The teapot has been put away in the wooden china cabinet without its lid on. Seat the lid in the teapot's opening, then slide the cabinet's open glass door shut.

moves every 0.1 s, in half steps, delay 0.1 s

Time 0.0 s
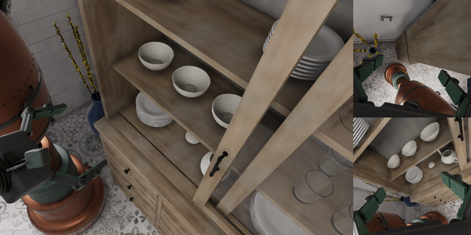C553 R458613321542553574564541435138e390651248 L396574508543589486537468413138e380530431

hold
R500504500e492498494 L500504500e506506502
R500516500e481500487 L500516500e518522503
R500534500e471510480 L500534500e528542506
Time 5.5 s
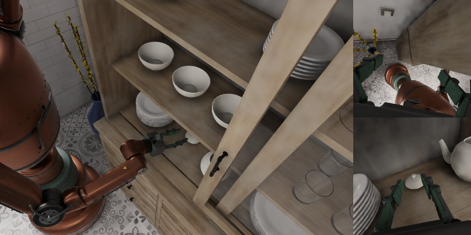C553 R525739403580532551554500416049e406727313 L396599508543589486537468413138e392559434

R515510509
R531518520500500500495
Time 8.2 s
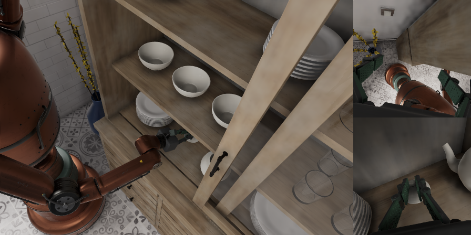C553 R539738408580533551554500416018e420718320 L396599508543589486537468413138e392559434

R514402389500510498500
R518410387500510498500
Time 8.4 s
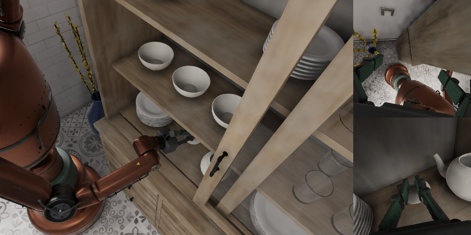C553 R540728398581533548551500414018e418717312 L396599508543589486537468413138e392559434

R520424397500508498500
R517440417500508500500
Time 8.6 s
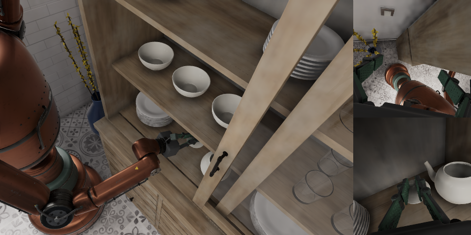C553 R541721390583532546549500413018e418716307 L396599508543589486537468413138e392559434

R511460445
hold
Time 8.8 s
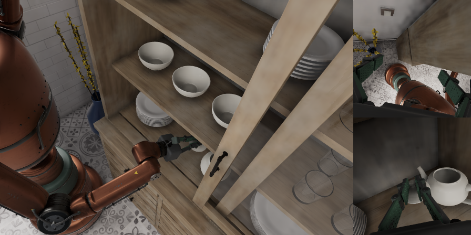C553 R543718384583533545547500412018e419714304 L396599508543589486537468413138e392559434

hold
hold
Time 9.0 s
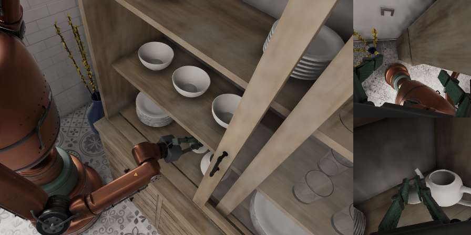C553 R543717383584532544547500412018e419714303 L396599508543589486537468413138e392559434

hold
R521500485
R544500469500502500500
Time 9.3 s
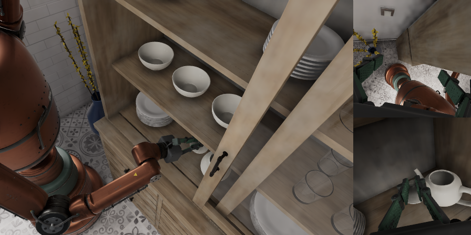C553 R543717383584532544547500412018e418714303 L396599508543589486537468413138e392559434

R573498450
R591500439500504500500
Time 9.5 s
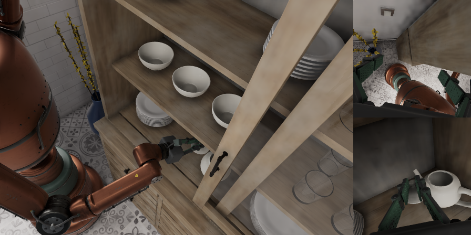C553 R545717381584533544547500412018e420713303 L396599508543589486537468413138e392559434

R596500432
R590504435500506498500
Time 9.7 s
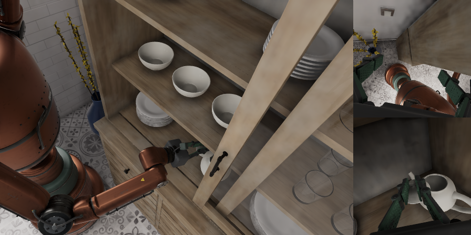C553 R554717376584533544546500411018e425706302 L396599508543589486537468413138e392559434

R567512448
R542524468
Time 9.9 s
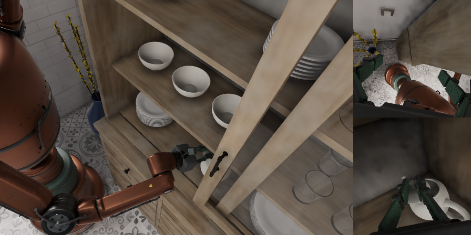C553 R559717372584533543546500411018e427704302 L396599508543589486537468413138e392559434

R519532485
R508532496
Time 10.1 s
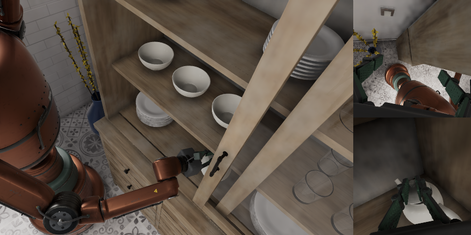C553 R564719368585532542544500410018e429702304 L396599508543589486537468413138e392559434

R502524498
hold
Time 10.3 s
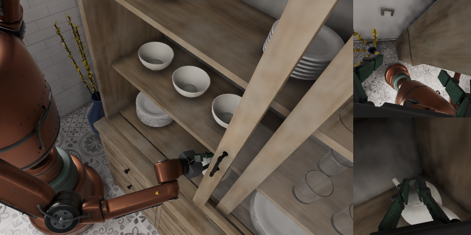C553 R564721368585532542544500410018e429702304 L396599508543589486537468413138e392559434

hold
hold
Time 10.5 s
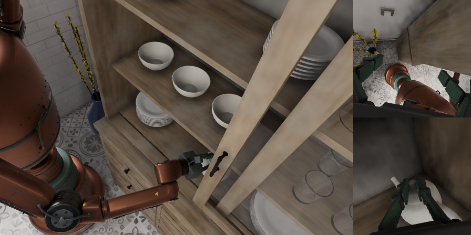C553 R565722368585532542544500410018e429702304 L396599508543589486537468413138e392559434

hold
R498502500500500500518
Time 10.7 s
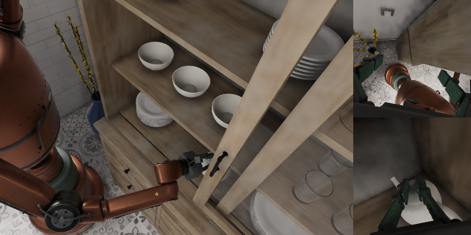C553 R565722368585532542544500410018e429702305 L396599508543589486537468413138e392559434

R494500498
R473492487
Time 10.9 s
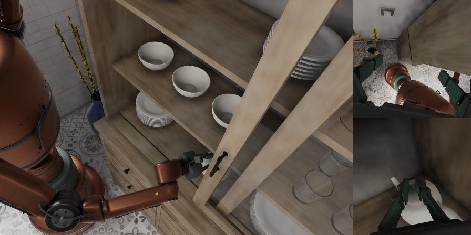C553 R565723368585532542544500410020e429702304 L396599508543589486537468413138e392559434

R449478475
R420458462500500502500
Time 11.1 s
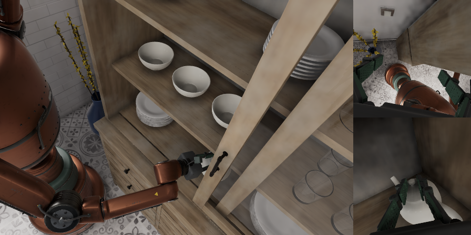C553 R563722367585532541544500410034e427704302 L396599508543589486537468413138e392559434

R397440456498502504500
R387420456498502508500
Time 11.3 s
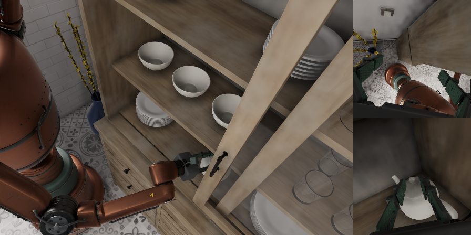C553 R557719364585532541544500410036e422706295 L396599508543589486537468413138e392559434

R386406460497504512500
R388396466495504514500
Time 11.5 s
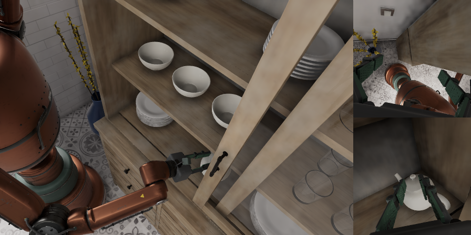C553 R550715362585533541543500410036e419707292 L396599508543589486537468413138e392559434

R390392468495504516503
R392388468495504516500
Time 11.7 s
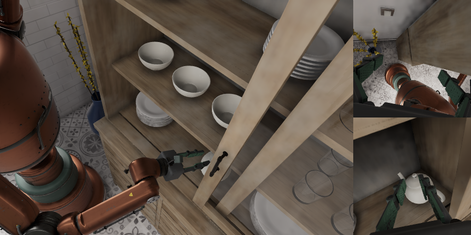C553 R540705358584538539542501409036e415706284 L396599508543589486537468413138e392559434

R398386464495502516500
R407382455495500516500
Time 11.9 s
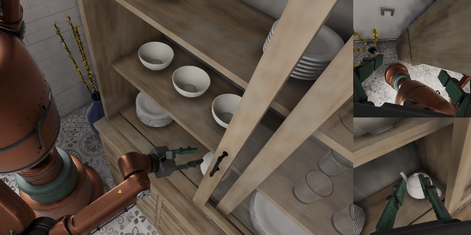C553 R531697356583541537541501409039e414703280 L396599508543589486537468413138e392559434

R423376446493498516500
R442372435493494516500
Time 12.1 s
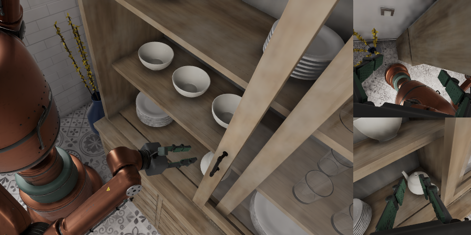C553 R526690353582544537540502408039e414701277 L396599508543589486537468413138e392559434

R464370424493492514500
R489374414493488512500
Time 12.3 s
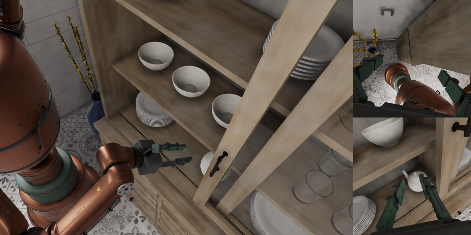C553 R521681349580548536540502409039e415694273 L396599508543589486537468413138e392559434

R511378407493486512503
R529382402493484510500
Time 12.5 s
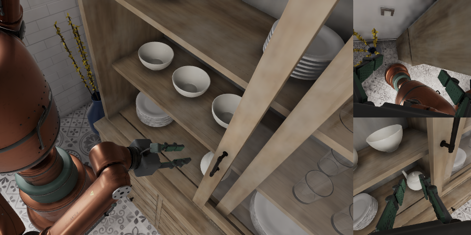C553 R519671342577552537543501410039e416687269 L396599508543589486537468413138e392559434

R541386402492482508500
R549392401494482508500e538412506
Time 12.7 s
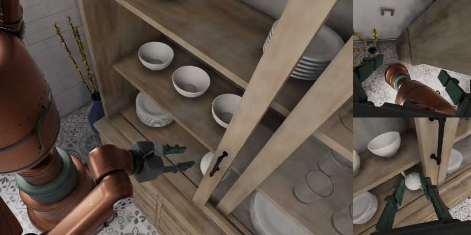C553 R521662335574555539546501411042e418679267 L396599508543589486537468413138e392559434

R555402409494482506496
R563440440494486506500
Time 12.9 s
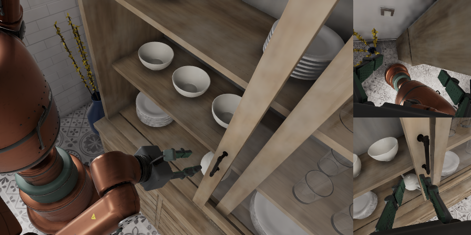C553 R524654327570558542551500414042e421672266 L396599508543589486537468413138e392559434

R569482476496492502495
R567520508
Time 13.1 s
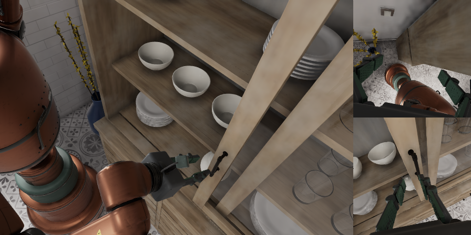C553 R530647320566560545556501417037e426664270 L396599508543589486537468413138e392559434

R559536523498500500500
R539530522
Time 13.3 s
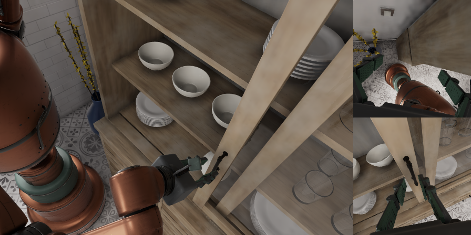C553 R534648320566560545556501417036e427664271 L396599508543589486537468413138e392559434

hold
hold
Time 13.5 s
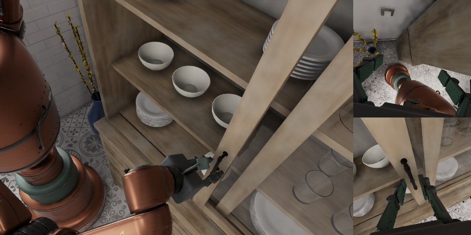C553 R538651322565561545557500417035e429664274 L396599508543589486537468413138e392559434

hold
hold
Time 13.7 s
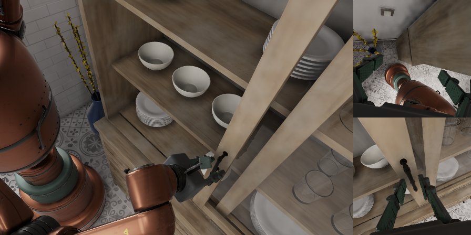C553 R539651323566561545556500417035e430664274 L396599508543589486537468413138e392559434

hold
R500500500500500500464
R500500500
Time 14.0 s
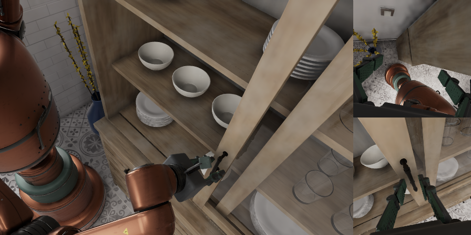C553 R539651323566561545556500417036e430664274 L396599508543589486537468413138e392559434

hold
hold
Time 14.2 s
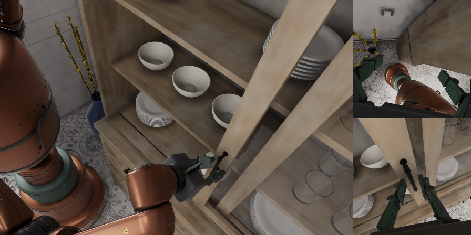C553 R539652323566561545556500417029e430664274 L396599508543589486537468413138e392559434

hold
hold
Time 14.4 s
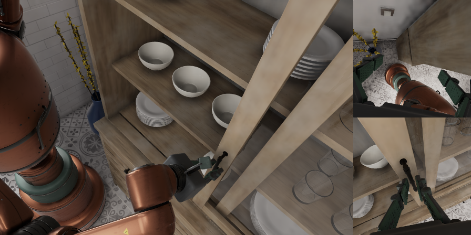C553 R539652323566561545556500417016e430664274 L396599508543589486537468413138e392559434

hold
hold
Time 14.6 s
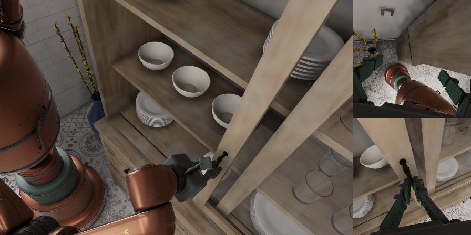C553 R539652323566561545556500417010e430664274 L396599508543589486537468413138e392559434

R496498504
R477498521500496500500
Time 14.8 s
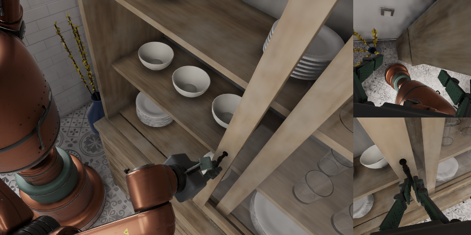C553 R539652323566561545556500417009e430664274 L396599508543589486537468413138e392559434

R454498545500494500500
R422498574500488500500
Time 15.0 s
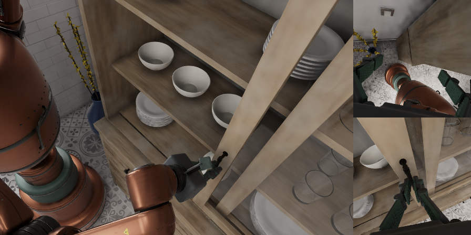C553 R539652323566560544556500417009e429664274 L396599508543589486537468413138e392559434

R392498604500482502500e483534491
R373498621500478502500e486536495
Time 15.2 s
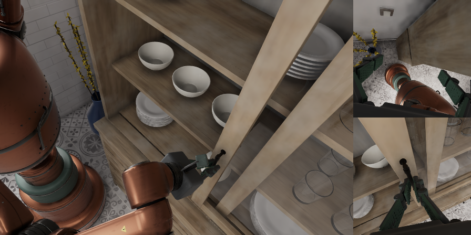C553 R535652327566560545557499418009e427667272 L397599507543589486537469413138e392559434

R367498628500478502500e490534499
R369498626500478502500 L496500504
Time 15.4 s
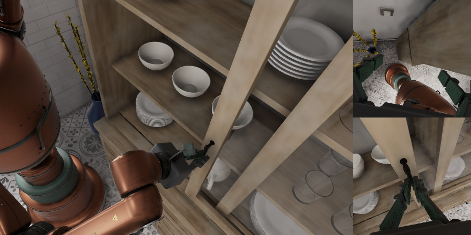C553 R526652336564560548561499420009e426670272 L396599508543589486537468413138e392559434

R373498623500478502500 L498500502
R373498625500478502500
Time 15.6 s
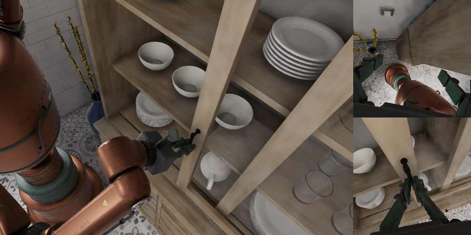C553 R519652342563560550563499422009e426671272 L396599508543589486537468413138e392559434

R371498627500478502500
R367498630500478502500
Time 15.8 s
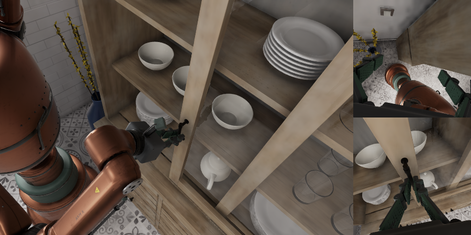C553 R509652352560560553567499426009e426672272 L396599507543589486537468413138e392559434

R367498630500476502500e520512531
R369498630502476502500
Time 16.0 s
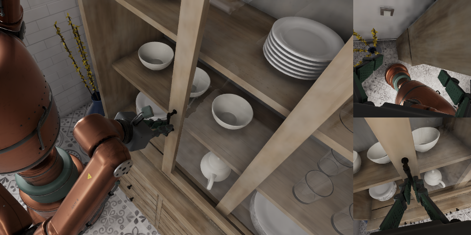C553 R502652359558560555569499428009e426672273 L396599507543589486537468413138e392559434

R371498627502476502500
R371498627502478502500
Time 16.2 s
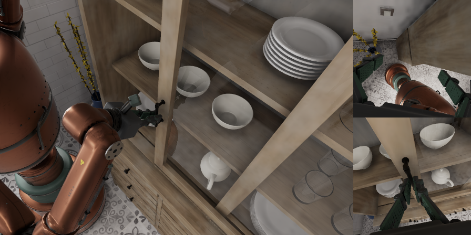C553 R493652367555560558573499431009e428673275 L396599507543589486537468413138e392559434

R371498627502478500500
R371498629500478500500
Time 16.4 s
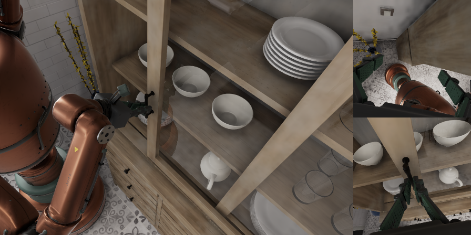C553 R484652376552560560576500435009e430673278 L396599507543589486537468413138e392559434

R371498629500476500500e546490574
R371498629500476502500e551488585
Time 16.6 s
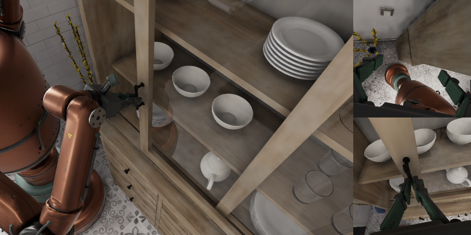C553 R475652384550560562578499438009e433672282 L396599507543589486537468413138e392559434

R371498629502478502500
R371498629502478500500
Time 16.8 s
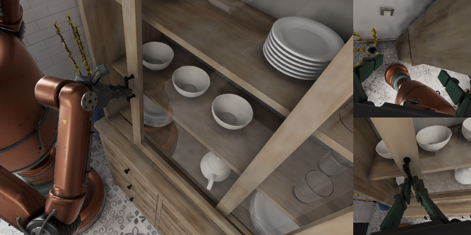C553 R466652393547561564581499442009e437671288 L396599507543589486537468413138e392559434

R371498627502478500500
R375498623502478500500
